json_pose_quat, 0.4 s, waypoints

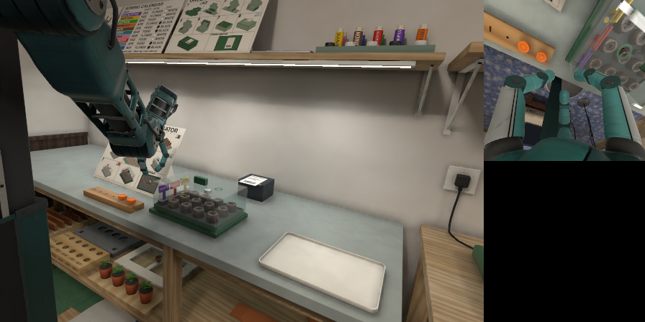R -110 537 158, 0 0 -100, 94 -35 0, 37, tips 0 -27 152, 23 13 152, -23 13 153. Base. Camera 353 -267 421, -18 95 -24, 98 20 7
{"arm": {"position": [-0.110, 0.537, 0.158], "rotation": [0.001, -0.821, -0.571, -0.002], "gripper": 0.037, "thumb": [0.000, -0.027, 0.152], "index": [0.023, 0.013, 0.152], "middle": [-0.023, 0.013, 0.153]}, "base": [0.000, 0.000, 0.000]}

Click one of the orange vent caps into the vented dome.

{"arm": {"position": [-0.110, 0.538, 0.158], "index": [0.024, 0.013, 0.152]}, "base": [-0.091, 0.004, -0.089]}
